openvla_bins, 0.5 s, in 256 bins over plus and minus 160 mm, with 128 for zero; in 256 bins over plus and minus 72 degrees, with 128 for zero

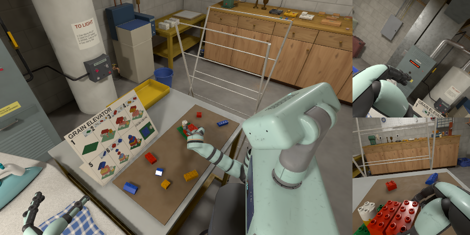R 99 76 1146, -40 2 92, 85 -36 38, 40, tips 13 2 105, 13 73 105, 5 37 53. L -234 166 412, 7 -57 82, 100 1 -8, 81, tips 13 10 103, 18 -89 104, 3 -89 105. Base. Camera 893, -1 -74 -68

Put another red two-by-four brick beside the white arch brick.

125 128 137 128 128 128 79 128 128 128 128 128 128 128 128 128 128 128 128 128 128 128 255 128 128 128 128 128 128 128 128 128 128 128 128
